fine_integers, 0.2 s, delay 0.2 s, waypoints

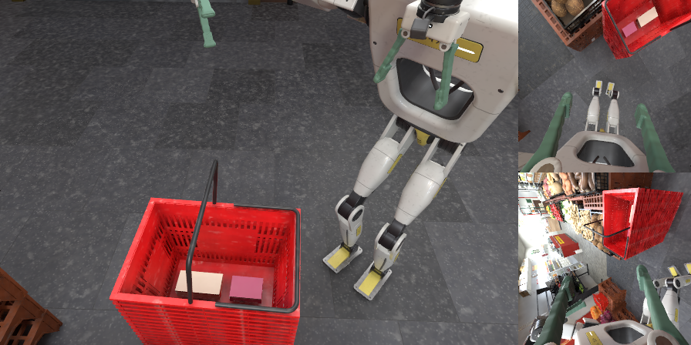R 475 -474 1285, 35 75 -56, -29 -48 -83, 124. L 351 55 1287, 0 0 -100, 0 -100 0, 124. Camera 1000 290 1669, -48 -51 -72, -73 68 0
47453,-47368,128506,-21049,5372,-2166,12400,35064,5489,128709,31415,3,4,12400

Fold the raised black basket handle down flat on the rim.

50253,-43019,127707,-20082,4368,-1677,12400,35067,5488,128717,31413,7,7,12400
